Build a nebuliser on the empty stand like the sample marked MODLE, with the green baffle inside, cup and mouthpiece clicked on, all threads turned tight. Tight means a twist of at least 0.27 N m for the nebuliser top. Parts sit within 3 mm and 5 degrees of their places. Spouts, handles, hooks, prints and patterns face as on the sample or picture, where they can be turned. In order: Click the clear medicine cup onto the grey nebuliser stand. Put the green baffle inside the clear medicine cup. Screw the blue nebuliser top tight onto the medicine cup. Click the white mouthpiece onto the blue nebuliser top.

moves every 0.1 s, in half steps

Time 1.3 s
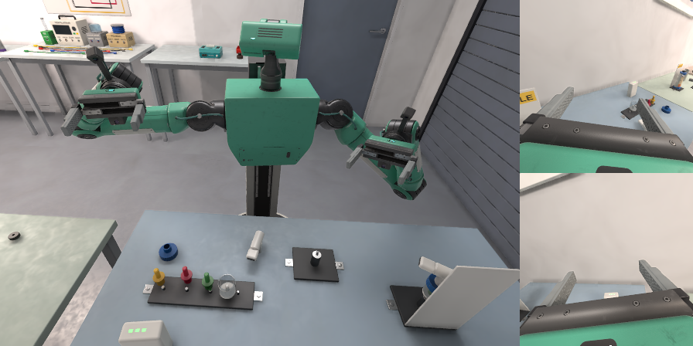C539 R423564355520508402402501480110e347610452 L566593367438507422423512562110e646663441

R501498504 L501498502
R501494504 L501496502
R501486502e500488500 L501488504e500490500
R501476502e499480498 L501476504e499478502
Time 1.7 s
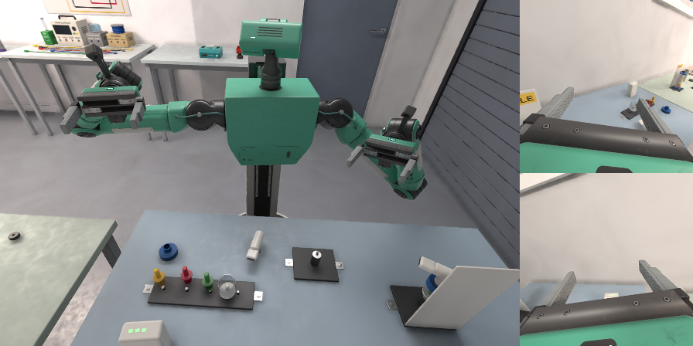C539 R423562355521508402402501479110e347608452 L566591367438507422423512562110e647662440

R501466504e499468498 L501464502e499466502
R501458504e501456502 L501456502e498460501
R501446504e500442506 L501448504e501452496
R501442502e498428513 L501444504e502448491
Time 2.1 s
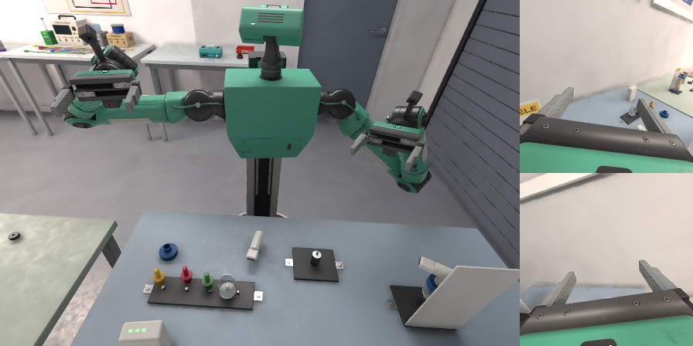C539 R423554355520508402402501480110e347599452 L566583367438507422423512562110e646653440

R501444504e498432515 L501446502e502450491
R501452504e500448506 L501452502e501454496
R499460502e499462498 L501458502e499460502
R499456502e500456500 L501456502e498458501
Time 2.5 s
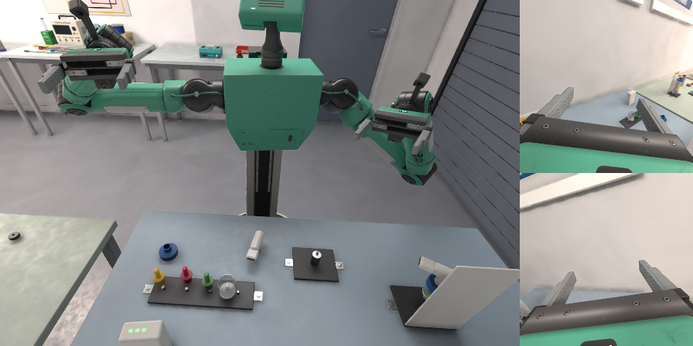C539 R423542355520508402402501480110e347588454 L566571367438507422423512562110e647643439

R501456502e501452502 L501452504e500456500
R502450506e501452502 L501454504e500456500
R502452506e501454502 L503456503e500458500
R501458504e500458500 L502458501e498462501
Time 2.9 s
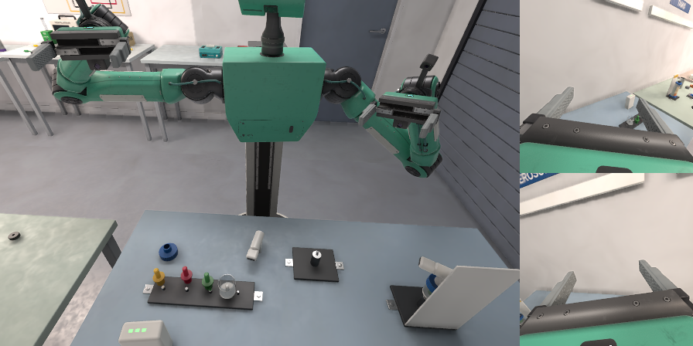C539 R423532356521508402402501480110e347578454 L566562367438507422423512562110e647634439

R501460502e499460498 L501458502e498460501
R501458502e500456500 L501456502e500458500
R501454504e499452502 L501454504e500456500
R501454504e500456500 L501456504e498458501
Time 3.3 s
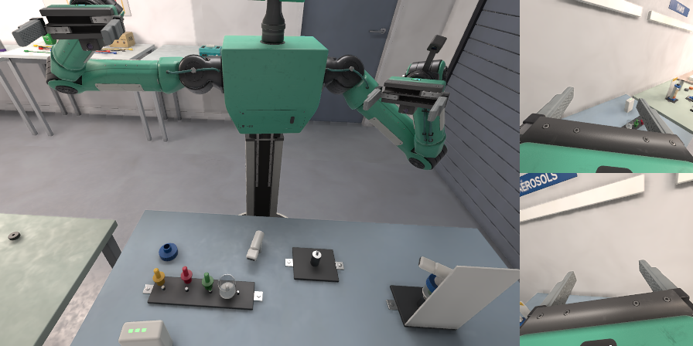C539 R423523355520508402402501480110e347569454 L566553367438507422423512562110e647624439

R501456504e500456500 L501456504e498458501
R499454504e501456502 L501456502e500458500
R501462502e499464498 L501460502e499462502
R501470504e501482487 L501470504e496470509
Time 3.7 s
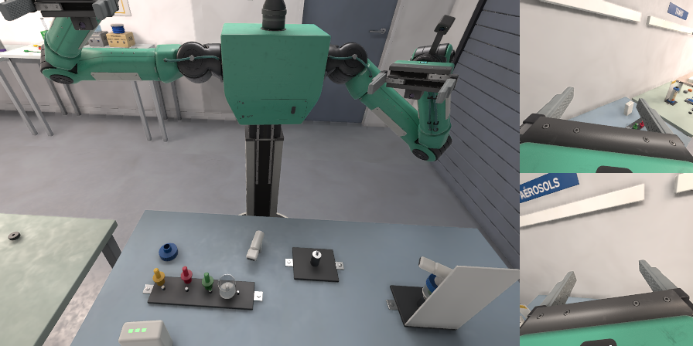C539 R423515355520508402402501480110e347561453 L566544367438507422423512562110e647616440

R501480504e502492491 L501482504e498482507
Le499494502
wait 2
L501496504
hold
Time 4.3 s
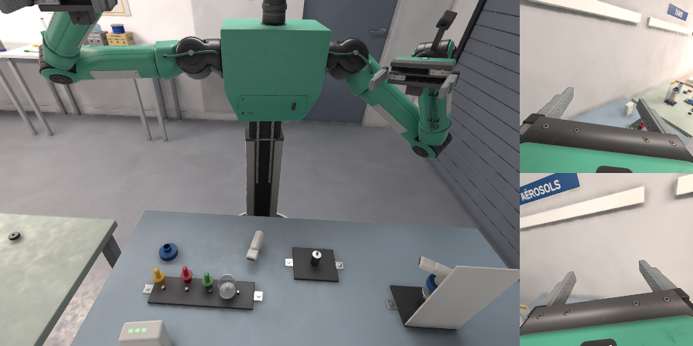C539 R423514355520508402402501480110e347560451 L566543367438507422423512562110e646613441

R501504504502500499500 L496502501
R503528503509500502500 L479516493505502496500
R505556503516498504462 L461534486509506493460
R504586501524498505500 L441550475513508488460
